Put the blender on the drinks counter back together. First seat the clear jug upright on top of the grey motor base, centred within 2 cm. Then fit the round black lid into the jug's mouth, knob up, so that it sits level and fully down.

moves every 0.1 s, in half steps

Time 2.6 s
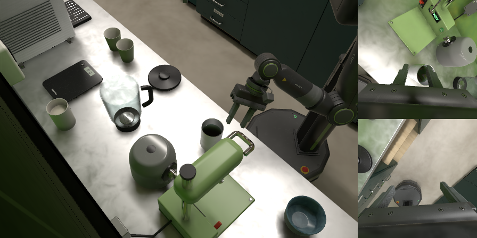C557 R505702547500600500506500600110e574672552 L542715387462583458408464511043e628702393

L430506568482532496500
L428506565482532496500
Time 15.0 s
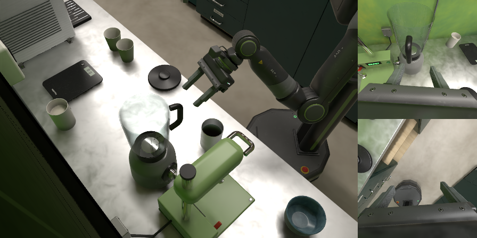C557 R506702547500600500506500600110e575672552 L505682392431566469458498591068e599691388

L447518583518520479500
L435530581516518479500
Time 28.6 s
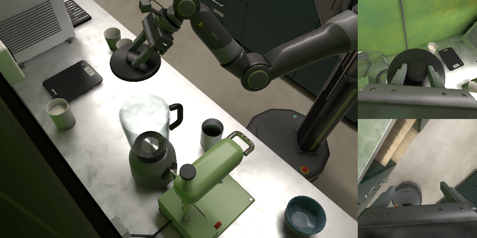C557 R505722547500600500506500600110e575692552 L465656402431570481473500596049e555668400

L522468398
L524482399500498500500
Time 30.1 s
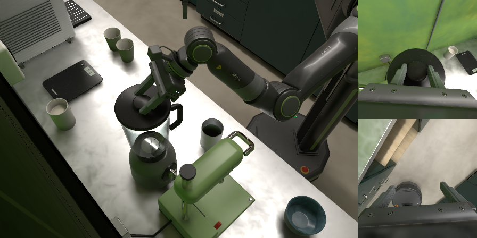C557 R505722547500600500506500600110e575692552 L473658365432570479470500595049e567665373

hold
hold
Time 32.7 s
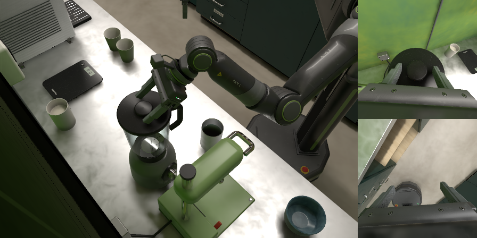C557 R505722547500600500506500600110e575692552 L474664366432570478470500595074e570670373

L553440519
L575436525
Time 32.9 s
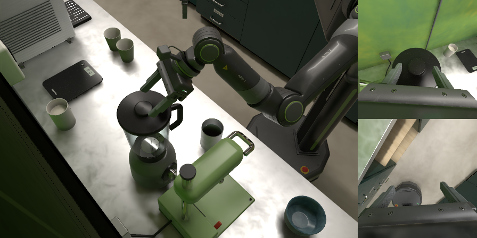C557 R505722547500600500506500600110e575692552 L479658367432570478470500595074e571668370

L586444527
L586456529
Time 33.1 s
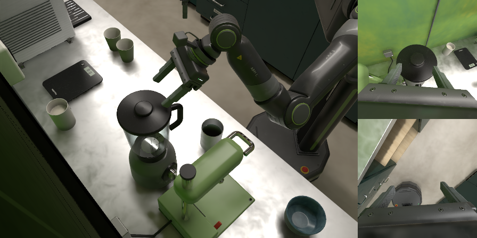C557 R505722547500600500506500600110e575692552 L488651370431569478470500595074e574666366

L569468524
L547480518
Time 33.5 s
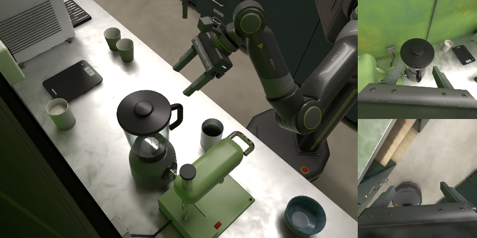C557 R505722547500600500506500600110e575692552 L499647374432570478470500595074e577664361

hold
hold
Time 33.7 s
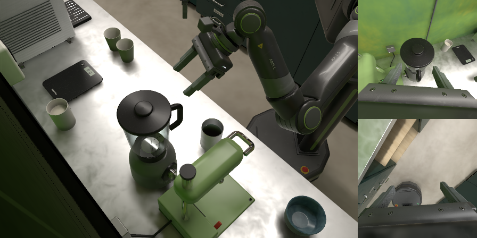C557 R505722547500600500506500600110e574692552 L499647374432570478470500595074e577664361

hold
hold
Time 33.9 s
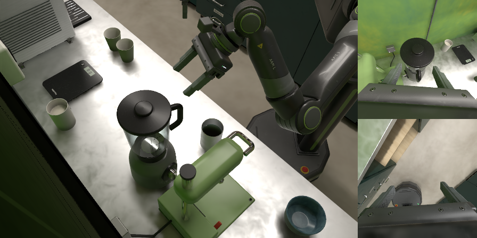C557 R505722547500600500506500600110e575692552 L499647374432570478470500595074e577664361

hold
hold
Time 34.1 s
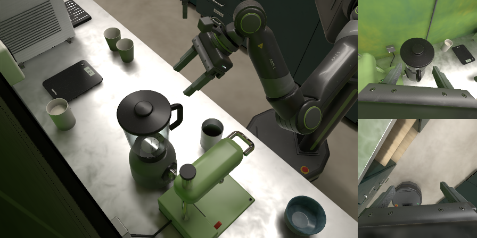C557 R505722547500600500506500600110e575692552 L499647374432570478470500595074e577664361

hold
hold
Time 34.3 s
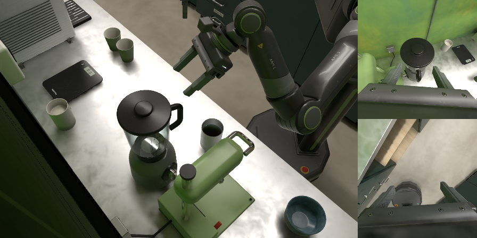C557 R505722547500600500506500600110e575692552 L499647374432570478470500595074e577664361

hold
hold
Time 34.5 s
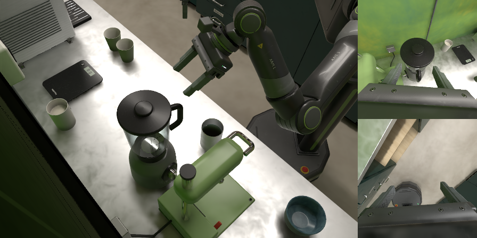C557 R505722547500600500506500600110e575692552 L499647374432570478470500595074e577664361

done
